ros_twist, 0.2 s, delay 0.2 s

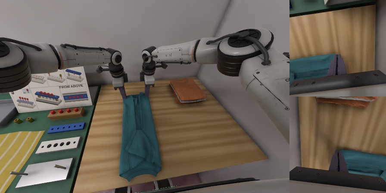R 598 -77 806, 6 4 -100, -100 0 -6, 4. L 595 69 806, 6 -3 -100, 100 1 6, 4. Base. Head -7 46. Camera 150 -9 1245, 69 -8 -72, -12 -99 0

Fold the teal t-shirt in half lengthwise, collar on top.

right_twist: {linear: {x: -0.040, y: 0.003, z: 0.125}, angular: {x: -0.03, y: -0.24, z: 0.00}}
right_gripper: {position: 0.003}
left_twist: {linear: {x: -0.035, y: 0.004, z: 0.122}, angular: {x: -0.01, y: -0.19, z: 0.00}}
left_gripper: {position: 0.004}
cmd_vel: {linear: {x: 0.000, y: 0.000}, angular: {z: 0.00}}
head: {pan: 0.00, tilt: 0.00}
